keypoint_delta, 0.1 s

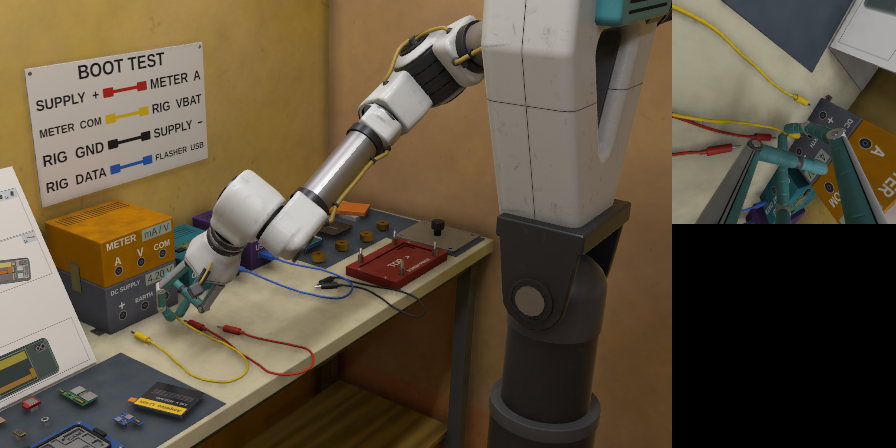R -253 612 1187, -46 80 39, -61 -60 51, 34, tips 0 53 154, 8 2 199, -8 2 199. Base. Camera 646, 0 36 93, 100 -1 0

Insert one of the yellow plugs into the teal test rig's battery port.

R514477509504506494493495503t500499499i478496491m522495491
